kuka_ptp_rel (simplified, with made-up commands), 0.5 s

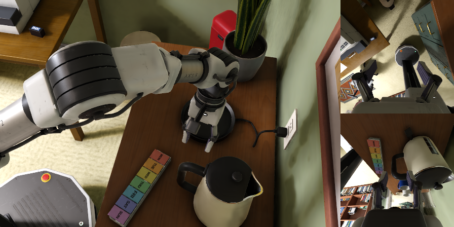R joints 141 31 85 -36 -72 -23, 510 -495 1082, -29 -10 -95, 39 -92 -2, 48. L joints 156 0 84 0 -71 0, 565 247 1254, 0 0 -100, 0 -100 0, 96. Torso joints 705. Camera 185 -747 1821, 37 41 -83, 74 -68 0

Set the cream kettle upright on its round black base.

R: PTP_REL {A1 -2.51, A2 -1.15, A3 -0.29, A4 0.63, A5 0.04, A6 0.18}
L: PTP_REL {A1 0.02, A2 0.06, A3 0.04, A4 -0.06, A5 0.02, A6 0.01}
